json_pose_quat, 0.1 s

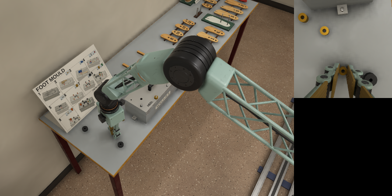R 962 99 25, 0 0 -100, -96 26 0, 20. Base. Camera 428 548 1187, 36 -50 -79, -81 -59 1
{"arm": {"position": [0.962, 0.099, 0.025], "rotation": [0.000, -0.606, 0.795, 0.002], "gripper": 0.020}, "base": [0.000, 0.000, 0.000]}

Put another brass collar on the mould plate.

{"arm": {"position": [0.962, 0.096, 0.044], "gripper": 0.010}}
